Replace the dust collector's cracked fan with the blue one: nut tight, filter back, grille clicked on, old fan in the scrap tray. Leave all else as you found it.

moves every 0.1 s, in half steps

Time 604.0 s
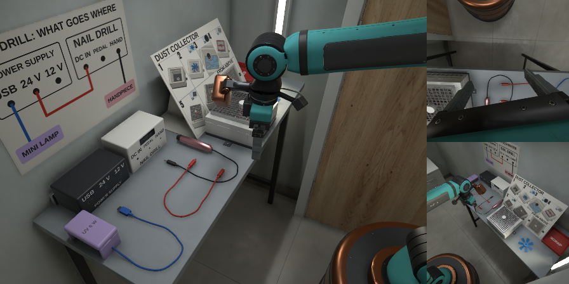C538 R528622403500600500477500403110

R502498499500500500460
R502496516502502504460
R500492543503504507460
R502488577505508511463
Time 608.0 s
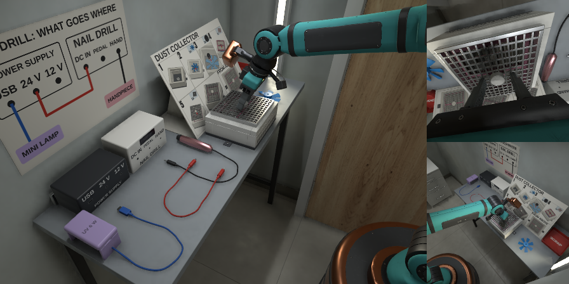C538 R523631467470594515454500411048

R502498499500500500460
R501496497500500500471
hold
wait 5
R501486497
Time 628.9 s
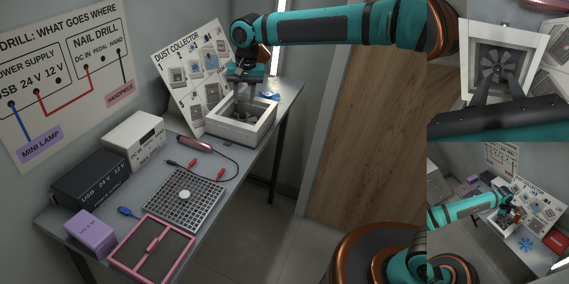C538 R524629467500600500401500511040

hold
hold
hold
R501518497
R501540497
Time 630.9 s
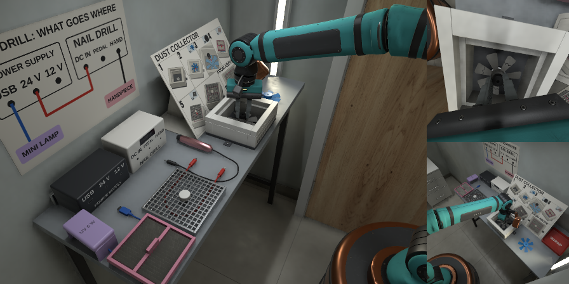C538 R524643467500600500401500510022

R501498497500458500500
R502498499500416500500
R502498499500384500500
R501498497500374500500
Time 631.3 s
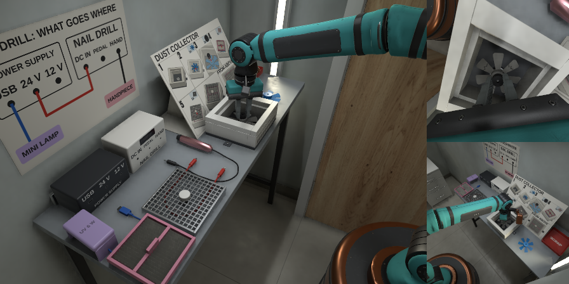C538 R524643467500600500404500473022

R501498497500372500500
R501498497500372500500
R501498497500372500500
R501498497500372500500
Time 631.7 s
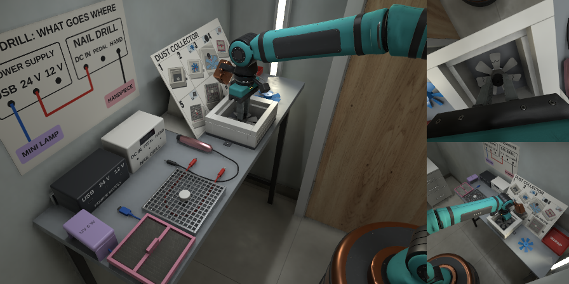C538 R524643467500600500448500415022

R501498497500372500500
R501498497500372500500
R501498497498372501500
R501498497498372501500
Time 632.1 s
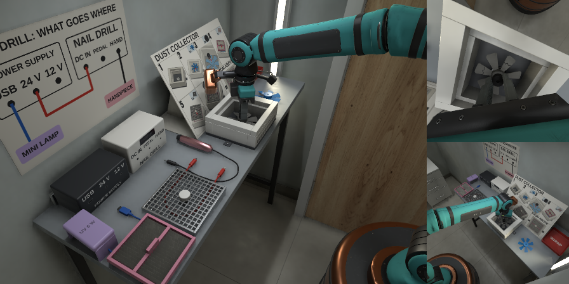C538 R524643467500600500520500402022

R501498497498372501500
R501498497498372501500
R501498497498372501500
R500498496498372501500
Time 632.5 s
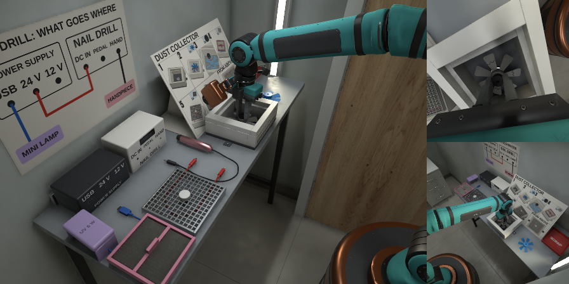C538 R524643467500600501582500443022

R500498496497372499500
R500498496499372498500
R500498496500372500500
R501498497500378500500
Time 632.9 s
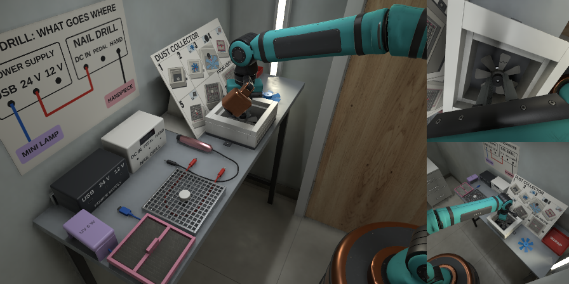C538 R524643467500600500599500514022

R503498497499414498500
R503498497499454498500
hold
hold
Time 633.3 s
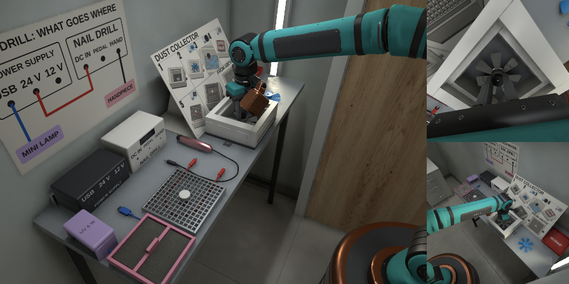C538 R524643467500600500586500550022

hold
hold
R501498497500500500500
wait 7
R501498497500508500514
R503498497500522500513
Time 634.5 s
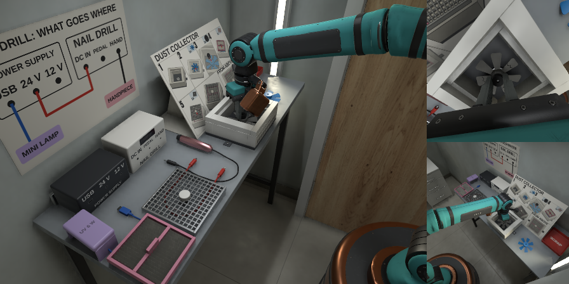C538 R524643467500600500587500550028

R503498497500562500500
R503496497500600500500
R501496497500628500500
R501496497500638500500
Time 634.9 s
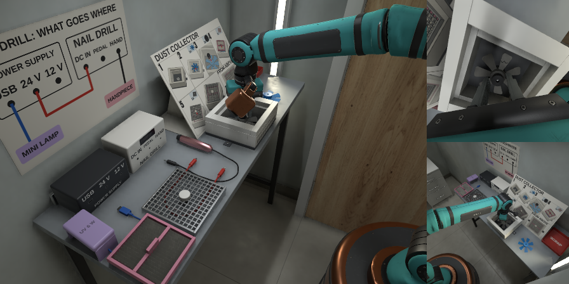C538 R524643467500600500600500504035

R501498497500642500500
R501498497500642500500
R502496499501642502500
R502496499501642502500
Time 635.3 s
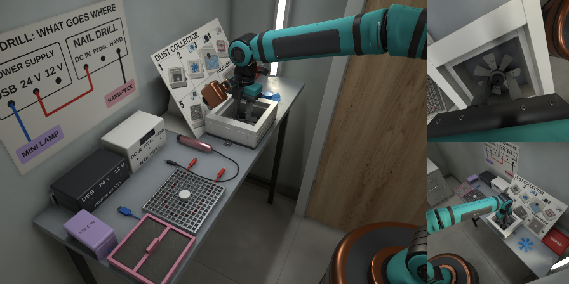C538 R524643467500600500570499429035

R502496499503642501500
R501498497502642499500
R501498497502642499500
R501498497500642500500
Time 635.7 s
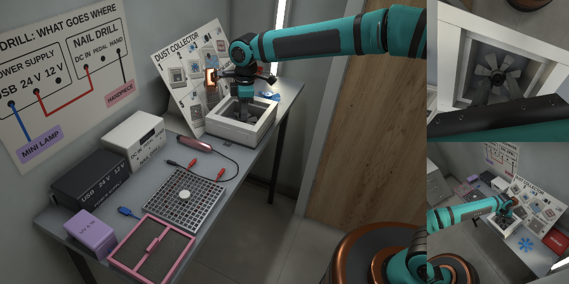C538 R524643467500600500494500400035

R501496497501642502500
R501496497500642500500
R501496497502642499500
R501498497502640499500
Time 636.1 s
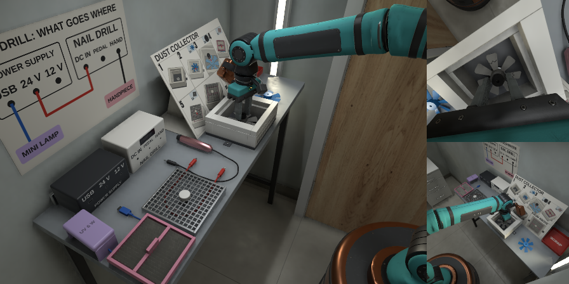C538 R524643467500600499422499437035

R501498497502640499500
R501498497500642500500
R502496499500642500500
R502498499500642500500
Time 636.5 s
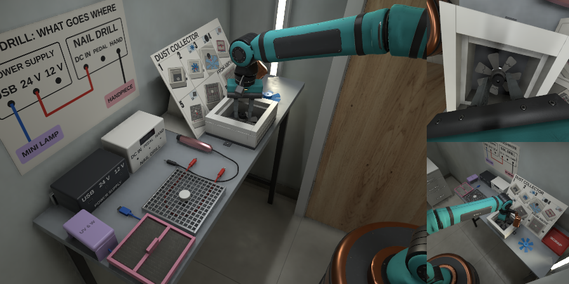C538 R524643467499600500401499515035

R501496497499642498500
R501498497499642498500
R499498498499642498500
R502498499500642500500
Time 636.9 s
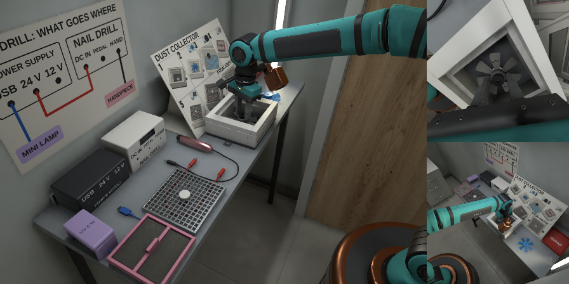C538 R524643467500600500445500584035

R501496497500642500500
R501496497500634500500
R501496497500594500500
R502498499500550500500
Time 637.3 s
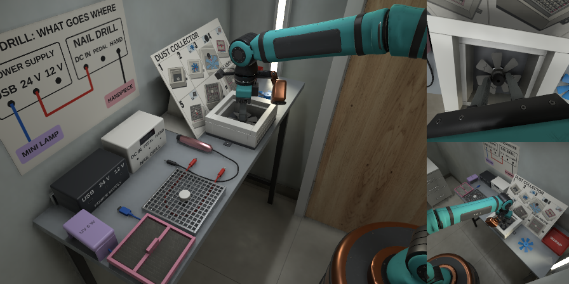C538 R524643467500600500519500598035

hold
hold
hold
hold
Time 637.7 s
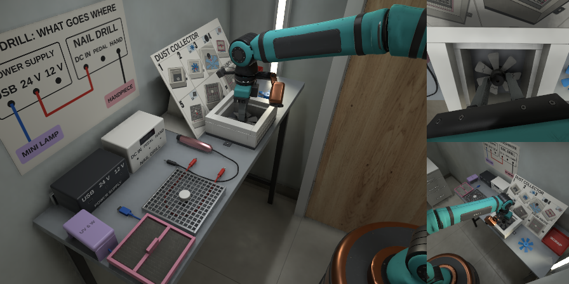C538 R524643467500600500526500597035

R501498497500492500465
R501498497500478500500
R501496497500440500500
R501496497500400500500
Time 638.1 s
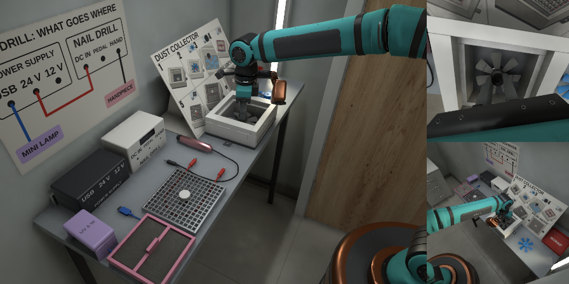C538 R524643467500600500506500600022

R501496497500372500500
R501496497500362500500
R501496497500360500500
R501496497500358500500
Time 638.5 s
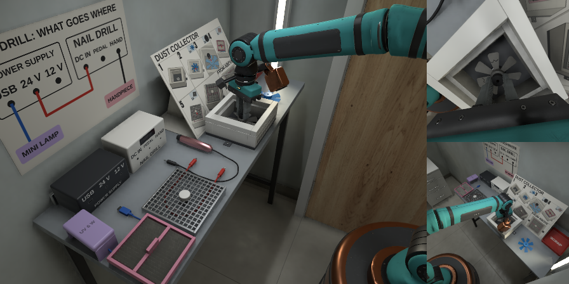C538 R524643467500600500432500574022

R501496497500358500500
R501496497500358500500
R501496497500358500500
R501496497500358500500
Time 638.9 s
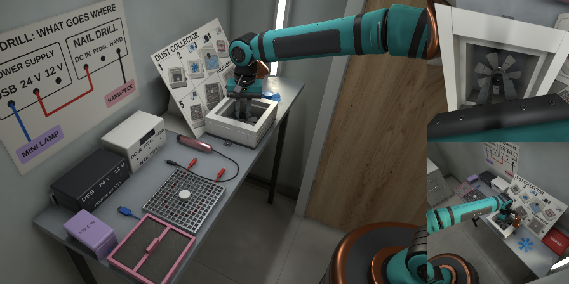C538 R524643467500600500400500499022

R501496497500358500500
R501496497500358500500
R503496497500358500500
R503496497500358500500
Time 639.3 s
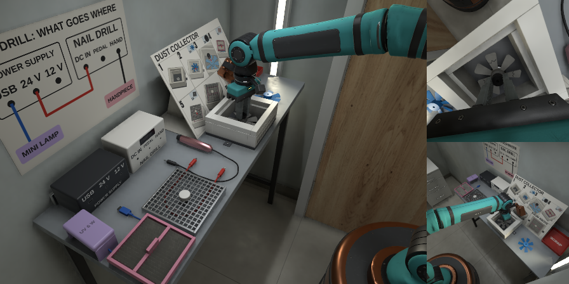C538 R524643467500600500434501425022

R503496497498358501500
R503496497498358501500
R503496497498358501500
R503496497498358501500
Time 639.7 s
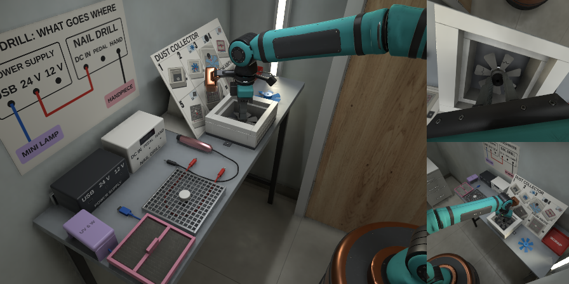C538 R524643467500600501511501401022

R503496497498358501500
R503496497500358500500
R503496497500358500500
R501496497500358500500
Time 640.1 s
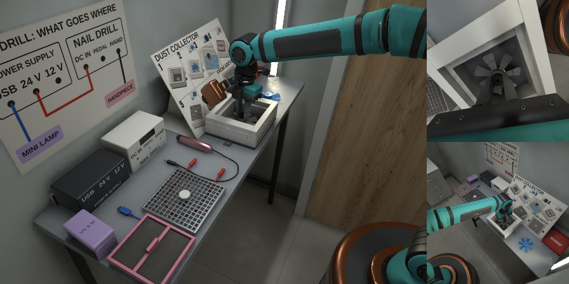C538 R524643467500600500581501442022

R501496497499358498500
R502496499499360498500
R502496499499360498500
R502496499499366498500
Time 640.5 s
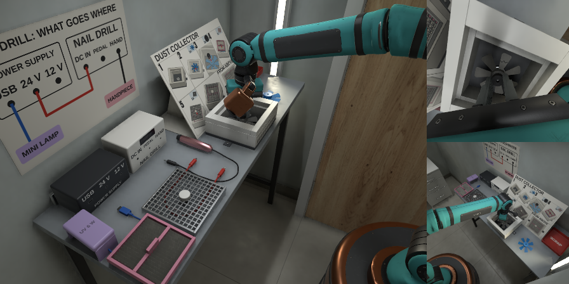C538 R524643467499600500598501520022

R502496499500404500500
R501498497500448500500
hold
hold
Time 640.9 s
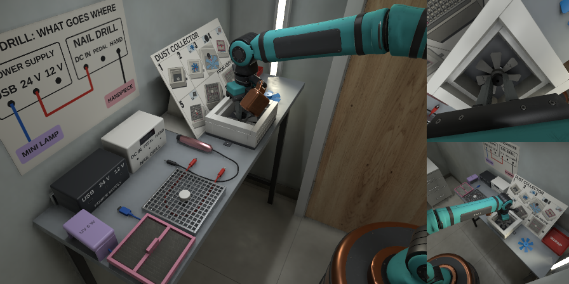C538 R524643467500600500586500550022

hold
hold
R501498497500508500515
R501498497500522500513
R501498497500560500500
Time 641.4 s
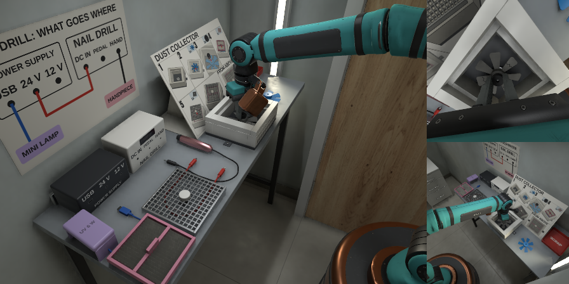C538 R524643467500600500590500544022

R501498497500600500500
R502498499500628500500
R502496499500638500500
R502496499500642500500
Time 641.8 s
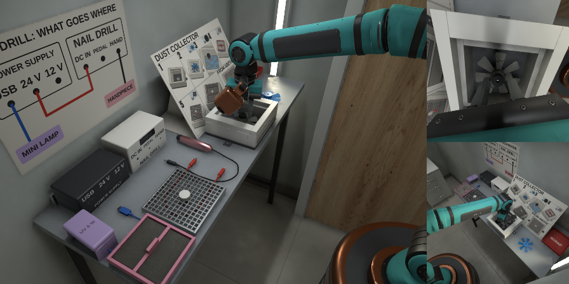C538 R524643467500600500597500474035

R501496497500642500500
R501498497500642500500
R501496497500642500500
R501496497503642501500
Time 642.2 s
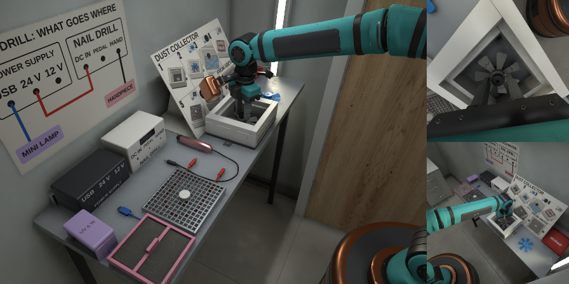C538 R524643467500600499545499411035

R501496497503642501500
R501498497502642499500
R501498497500642500500
R502498499500642500500
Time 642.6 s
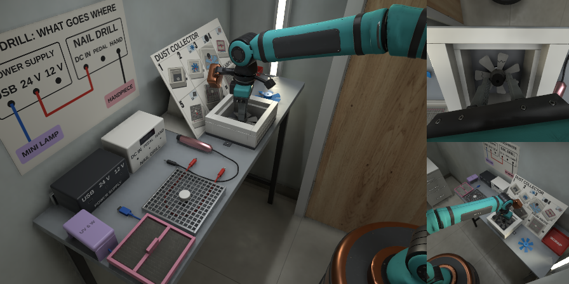C538 R524643467500600499464500407035

R502496499502642499500
R501496497502642499500
R501496497502642499500
R501498497502640499500
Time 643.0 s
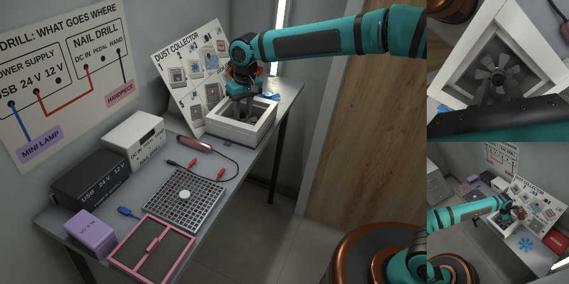C538 R524643467500600500407500464035

R501498497500640500500
R501498497500642500500
R501498497500642500500
R502496499500642500500
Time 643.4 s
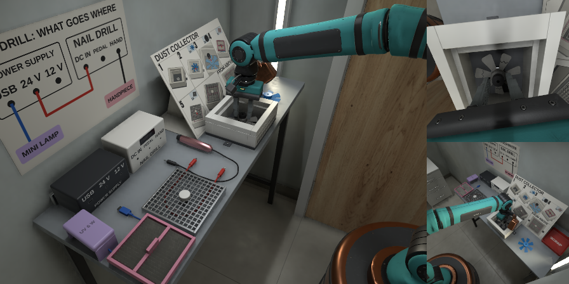C538 R524643467499600500411499545035

R502496499499642498500
R502496499499642498500
R501498497499642498500
R501498497500642500500
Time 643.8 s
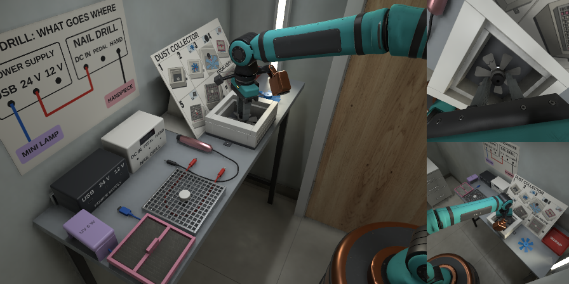C538 R524643467500600500474500596035

R501498497500634500500
R501498497500594500500
R501498497500550500500
hold
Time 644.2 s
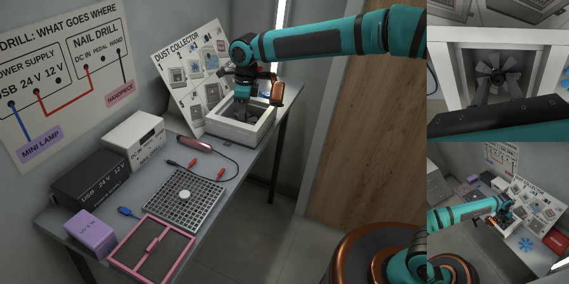C538 R524643467500600500525500597035

hold
hold
hold
R502496499500492500465
R502496499500478500500
